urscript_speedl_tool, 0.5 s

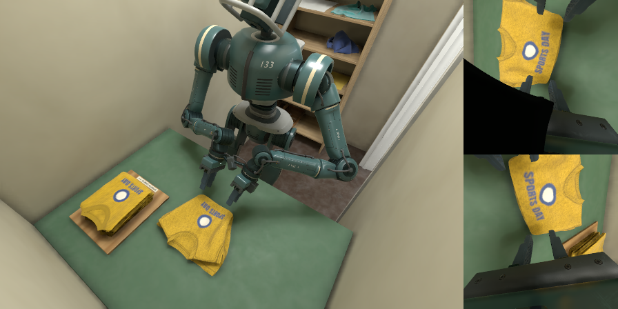R -76 763 545, -32 85 -43, -49 -53 -69, 33. L 27 761 477, -44 84 -31, 51 52 69, 33. Base. Camera 1633, 2 73 68, 100 -3 0

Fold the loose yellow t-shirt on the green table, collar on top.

speedl(in_tool([-0.001, 0.057, -0.008, 0.28, 0.01, 0.01]), a=5) # right
rq_move(178) # right
speedl(in_tool([0.001, -0.058, -0.008, -0.27, 0.00, -0.05]), a=5) # left
rq_move(178) # left
set_base([0.000, 0.000, 0.000])
